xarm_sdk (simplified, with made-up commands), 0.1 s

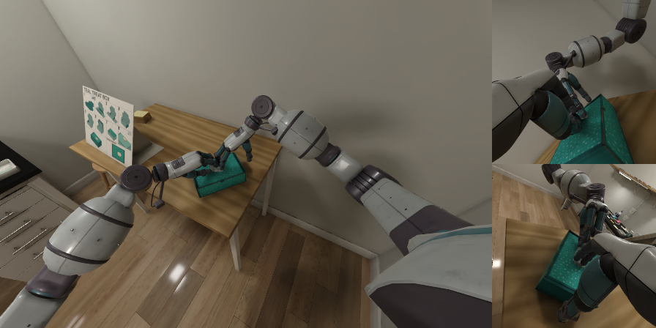R 682 -195 78, 1 7 -100, 1 100 7, 110, tips 21 -7 153, 30 123 155, 6 123 155. L 673 -86 97, 26 -65 -71, 1 74 -67, 8, tips 21 -38 153, 24 -76 155, 9 -55 91. Base. Head -24 46. Camera 204 -33 585, 64 -28 -72, -40 -91 0
right.set_servo_cartesian([682.2, -194.9, 78.4, 175.9, 0.5, 179.2])
right.set_gripper_position(783)
right.move_thumb(21.0, -6.9, 153.1)
right.move_index(29.8, 123.0, 154.5)
right.move_middle(5.7, 123.2, 155.0)
left.set_servo_cartesian([672.8, -86.1, 97.0, -136.5, 11.3, -170.0])
left.set_gripper_position(54)
left.move_thumb(21.0, -37.6, 153.2)
left.move_index(23.6, -75.8, 155.4)
left.move_middle(8.6, -55.3, 91.1)
base.move(0.0, 0.0, 0.0)
head.move(-23.9, 46.0)

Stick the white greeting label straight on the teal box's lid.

right.set_servo_cartesian([682.9, -195.6, 69.8, 178.0, -0.2, 179.1])
right.set_gripper_position(780)
right.move_thumb(21.1, -6.6, 153.0)
right.move_index(29.7, 122.6, 154.5)
right.move_middle(5.0, 123.3, 156.2)
left.set_servo_cartesian([674.1, -85.8, 96.3, -136.6, 11.2, -170.0])
left.set_gripper_position(38)
left.move_thumb(21.0, -40.0, 153.2)
left.move_index(23.8, -75.2, 154.8)
left.move_middle(8.6, -54.4, 92.4)
